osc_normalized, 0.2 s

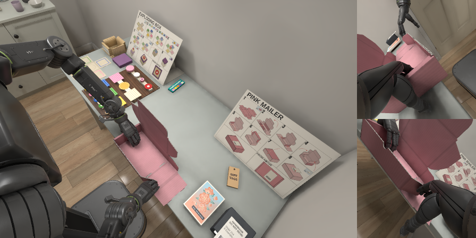R 267 -182 42, 8 2 -100, 96 26 8, 81, tips 13 -11 103, 18 88 104, 4 89 106, -10 90 102, -23 87 86. L 363 89 14, -1 -2 -100, -1 100 -2, 74, tips 13 4 104, 18 -83 105, 4 -82 105, -10 -83 102, -23 -82 89. Base. Camera 218 -381 858, 41 39 -82, 74 -67 5

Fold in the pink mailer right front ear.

[0.088, 0.153, -0.005, 0.000, 0.000, 0.000, -1.00, 0.000, 0.000, 0.000, 0.000, 0.000, 0.000, -0.005, 0.004, -0.007, 0.000, 0.000, 0.000, 0.000, 0.000, 0.000, 0.000, 0.000, 0.000, 0.000, 0.000, 0.000, -0.84, 0.000, 0.000, 0.000, 0.000, 0.000, 0.000, 0.000, 0.000, 0.000, 0.000, 0.000, 0.000, 0.000, 0.000, 0.000, 0.000, 0.000, 0.000]
